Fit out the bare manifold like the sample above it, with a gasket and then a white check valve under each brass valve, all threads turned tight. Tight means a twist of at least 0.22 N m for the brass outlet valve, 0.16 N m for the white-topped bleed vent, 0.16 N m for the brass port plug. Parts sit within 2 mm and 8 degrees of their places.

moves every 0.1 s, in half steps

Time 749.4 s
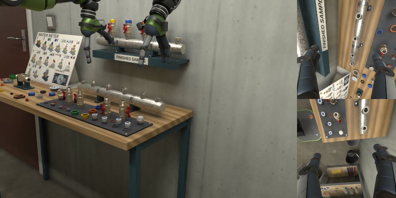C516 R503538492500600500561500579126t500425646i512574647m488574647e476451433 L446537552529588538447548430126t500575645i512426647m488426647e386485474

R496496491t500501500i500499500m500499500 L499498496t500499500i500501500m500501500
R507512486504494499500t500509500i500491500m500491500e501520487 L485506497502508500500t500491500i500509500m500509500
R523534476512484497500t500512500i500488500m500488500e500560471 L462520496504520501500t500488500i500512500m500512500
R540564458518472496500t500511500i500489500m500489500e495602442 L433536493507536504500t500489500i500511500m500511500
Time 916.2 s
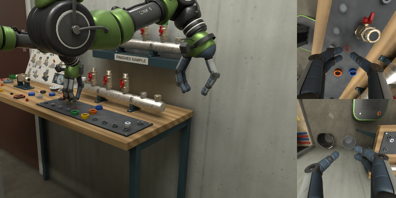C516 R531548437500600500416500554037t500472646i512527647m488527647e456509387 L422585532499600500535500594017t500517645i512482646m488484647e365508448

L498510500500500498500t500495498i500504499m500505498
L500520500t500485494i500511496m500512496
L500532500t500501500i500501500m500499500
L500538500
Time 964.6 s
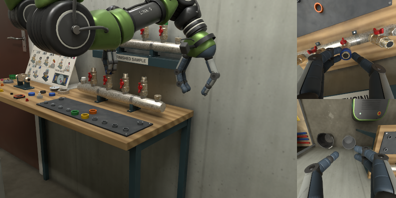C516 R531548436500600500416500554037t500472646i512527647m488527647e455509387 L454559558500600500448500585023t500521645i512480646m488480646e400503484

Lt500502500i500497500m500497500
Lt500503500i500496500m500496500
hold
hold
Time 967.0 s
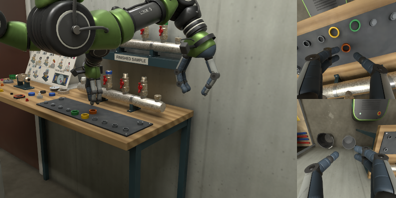C516 R531548437499600500416500554037t500472646i512527647m488527647e456509387 L444582517500600500448500585033t500526646i512475646m488475646e378509463

L500526500
L498538498
L498542498
L498540498
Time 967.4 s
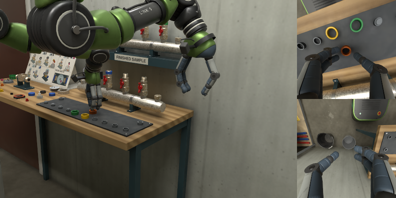C516 R531548436500600500416500554037t500472646i512527647m488527647e456509387 L444588517500600500448500585033t500526646i512475646m488475646e379509463

L498534498
L498522498
hold
L500502500
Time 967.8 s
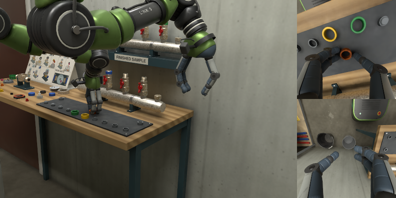C516 R531548436500600500416500554037t500472646i512527647m488527647e456509387 L443592517500600500448500585033t500526646i512475646m488475646e380509464

hold
hold
hold
Lt500491500i500508500m500508500
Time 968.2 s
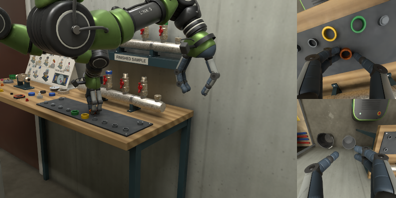C516 R531548436499600500416500554037t500472646i512527647m488527647e456509387 L444592518500600500448500585033t500526646i512475646m488475646e380509464

Lt500488500i500512500m500511500
Lt500494500i500505500m500505500
Lt500497498
Lt500494497i500503498m500503498
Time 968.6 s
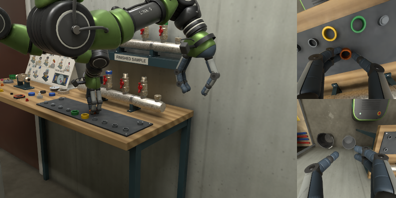C516 R531548436500600500416500554037t500472646i512527647m488527647e456509387 L444592517500600500448500585023t500520646i512480647m488480647e380509464

Lt500492496i500506497m500505497
L500486500m500506498
L500462500t500492498i500507498m500507498
L505436505
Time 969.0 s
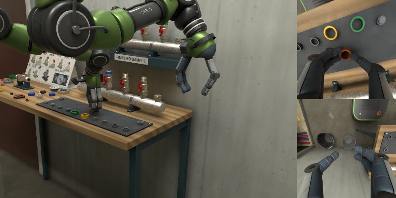C516 R531548437499600500416500554037t500472646i512527647m488527647e456509387 L444589518500600500448500585021t500519645i512480646m488480646e380509464

L513418511
L526410523
L541408534
L553410545
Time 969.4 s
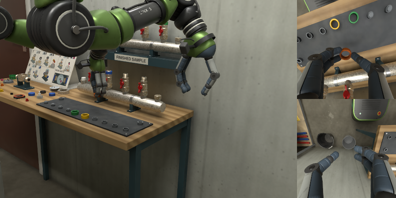C516 R531548436500600500416500554037t500472646i512527647m488527647e456509387 L448576521500600500448500585021t500519645i512480646m488480646e382509465

L564414555
L571418560500498500500
L574420563
L576422563
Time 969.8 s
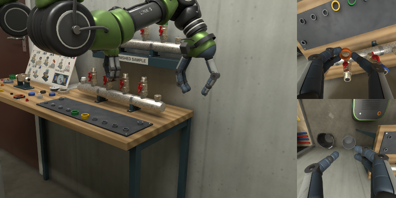C516 R531548437500600500416500554037t500472646i512527647m488527647e456509387 L461560532500600500447500585021t500519645i512480646m488480646e394507472

L574422563
L566430557
L551444546
L533462529
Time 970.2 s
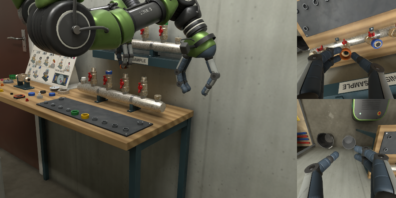C516 R531548437499600500416500554037t500472646i512527647m488527647e455509387 L473549542500600500447500585021t500519645i512480646m488480646e407502481

L518478514
L505490505
hold
hold
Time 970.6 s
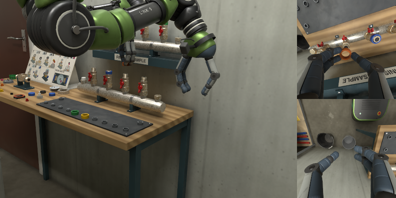C516 R531548436500600500416500554037t500472646i512527647m488527647e455509387 L474547543500600500447500585021t500519645i512480646m488480646e410500483

hold
L498512500
L496524501
L496534501
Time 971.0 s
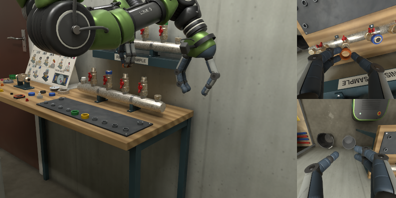C516 R531548436499600500416500554037t500472646i512527647m488527647e455509387 L474550543500600500447500585021t500519645i512480646m488480646e410500483

L496536499
L498534498
L498530498
L498526498
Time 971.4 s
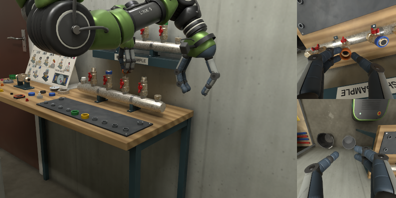C516 R531548436500600500416500554037t500472646i512527647m488527647e455509387 L474555543500600500447500585021t500519645i512480646m488480646e410500483

L498522498
L498518498
L498516498
hold
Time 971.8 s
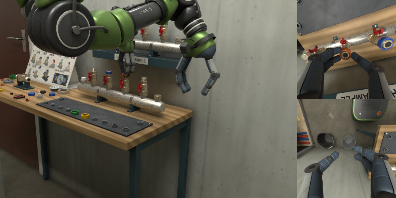C516 R531548436499600500416500554037t500472646i512527647m488527647e455509387 L474559543500600500447500585021t500519645i512480646m488480646e410500483

hold
hold
hold
Lt500496499i500504499m500503499
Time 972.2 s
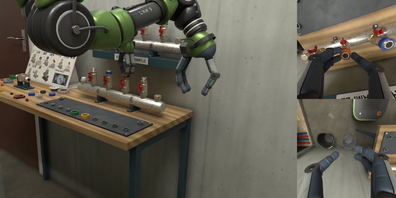C516 R531548436499600500416500554037t500472646i512527647m488527647e455509387 L474559543500600500447500585021t500519645i512480646m488480646e410501483

Lt500500501i500501500m500501500
L500498500t500502500i500498500m500498500
Lt500503500i500497500m500497500
Lt500503499i500496500m500496500
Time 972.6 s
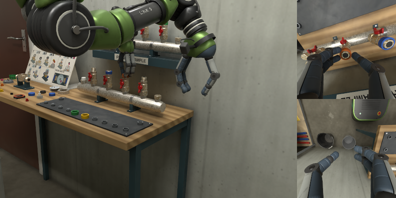C516 R531548436499600500416500554037t500472646i512527647m488527647e455509387 L474559544500600500447500585026t500522646i512478646m488478646e410500483

L498498498t500503500i500496500m500496500
Lt500504500i500498500m500498500
Li500499500
L495484497500502500500
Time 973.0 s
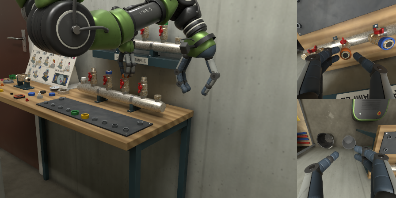C516 R531548436499600500416500554037t500472646i512527647m488527647e455509387 L474559543500600500447500585033t500526646i512475647m488475646e410500483

L492460492
L475450471500508500500
L451462437500518500500
L426488410500526500500
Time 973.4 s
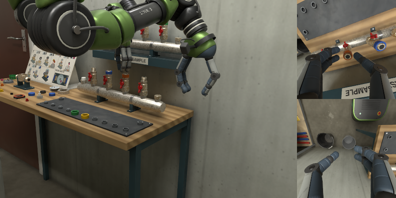C516 R531548437499600500416500554037t500472646i512527647m488527647e455509387 L469552537500600500453500588033t500526646i512475647m488475646e405503479

L413512397500532500500
L409532398500532500500
L410548402500534500500
L413560407500532500500
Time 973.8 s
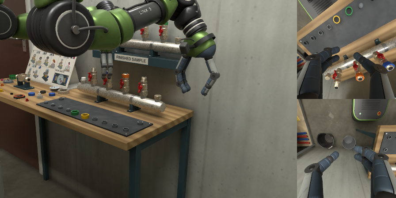C516 R531548436499600500416500554037t500472646i512527647m488527647e455509387 L454558520500600501471499596033t500526646i512475647m488475646e384509466

L415566409498532500500
L424576417498532500500
L434588429498532500500
L451590448500526500500
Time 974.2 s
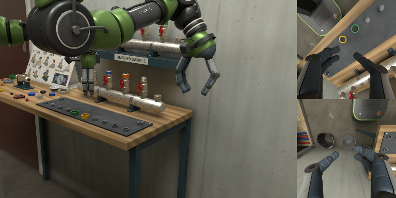C516 R531548436500600500416500554037t500472646i512527647m488527647e456509387 L441572506500600500490500599033t500526646i512475647m488475646e365509457

L470582468
L484560485
L495534495
hold
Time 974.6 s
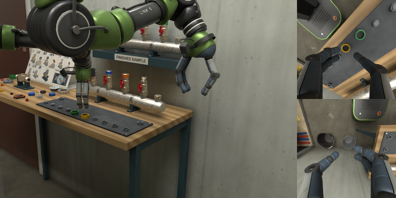C516 R531548437500600500416500554037t500472646i512527647m488527647e456509387 L439582504500600500494500600033t500526646i512475647m488475646e361508456

hold
hold
L500512498
L500528498
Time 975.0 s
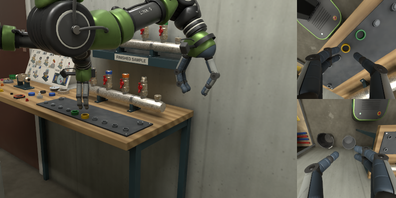C516 R531548436500600500416500554037t500472646i512527647m488527647e456509387 L439583503500600500494500600033t500526646i512475647m488475646e361508456

L500540498
L500542498
L498540498
L498534498
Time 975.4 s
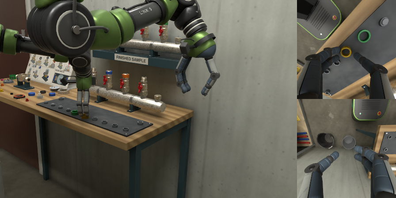C516 R531548437500600500416500554037t500472646i512527647m488527647e456509387 L439590503500600500494500600033t500526646i512475647m488475646e363508457

L498522498
L500510498500500498500
hold
L498500498
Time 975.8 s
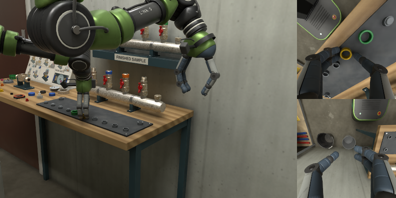C516 R531548437500600500416500554037t500472646i512527647m488527647e456509387 L439592503500600500494500600033t500526646i512475647m488475646e363509457

hold
hold
Lt500491500i500508500m500508500
Lt500488500i500512500m500511500
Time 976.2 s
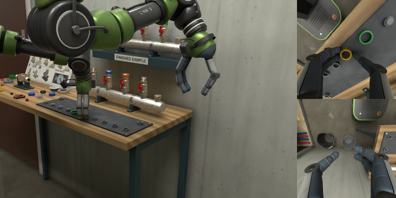C516 R531548437500600500416500554037t500472646i512527647m488527647e456509387 L439592503500600500494500600026t500522646i512479647m488479646e363509457

Lt500496500i500502500m500501500
Lt500497498i500503499m500502499
Lt500493497i500505498m500504498
Lt500492497i500507498m500507498
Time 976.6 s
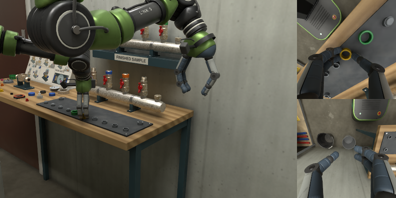C516 R531548437500600500416500554037t500472646i512527647m488527647e456509387 L439592503500600500494500600022t500519645i512480647m488480646e363509457

L499486506
L498462519t500492497i500507497m500507498
L496442546
L493430577i500507498
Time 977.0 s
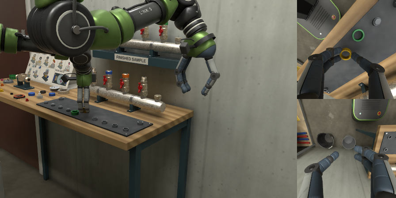C516 R531548436500600500416500554037t500472646i512527647m488527647e456509387 L439586508500600500494500600021t500519645i512481646m488480646e363508456

L491428603
L491428615
L490428619
L490430619
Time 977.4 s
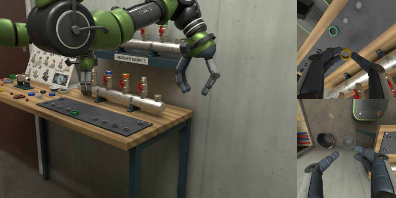C516 R531548437500600500416500554037t500472646i512527647m488527647e456509387 L437574528501600499494501600021t500519645i512481647m488480646e369509457

L490428619
L490428617
L490428617
L490428617
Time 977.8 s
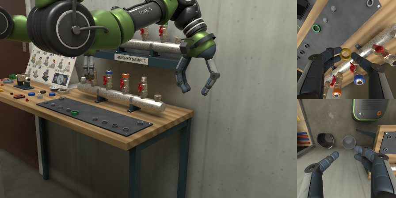C516 R531548437500600500416500554037t500472646i512527647m488527647e456509387 L436562548501600499494501600021t500519645i512481647m488480646e378509465

L490430617
L489430615
L489436605
L493448584
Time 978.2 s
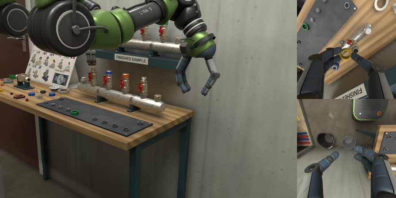C516 R531548437500600500416500554037t500472646i512527647m488527647e456509387 L434550568501600499494501600021t500519645i512481647m488480646e387507478

L495464557
L496480528
hold
hold
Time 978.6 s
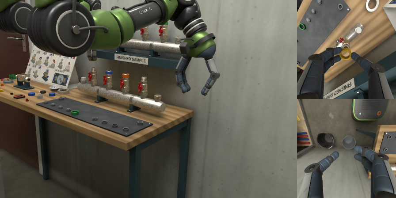C516 R531548437500600500416500554037t500472646i512527647m488527647e455509387 L434547573500600499494501600021t500519645i512481647m488480646e389506484

hold
hold
L500512498t500493498m500507498
L500524500
